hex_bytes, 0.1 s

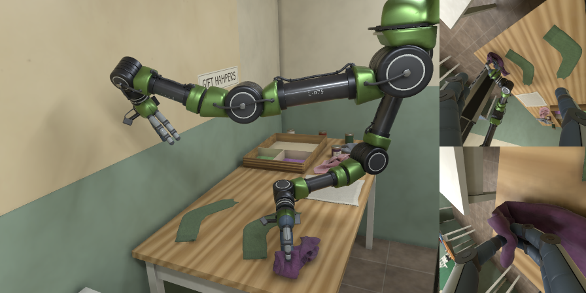R 158 665 940, -8 77 -64, 10 64 76, 0, tips 0 -11 145, 12 4 147, -12 5 146. L -187 283 1060, 47 88 -1, -37 21 91, 126, tips 0 75 145, 12 -74 146, -12 -74 146. Base. Camera 1500, -2 29 96, 100 8 0

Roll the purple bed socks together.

7FF83F7E78397F8808FFF800800800800800800800800800800800800800800800000800800800800800800800800800800800800
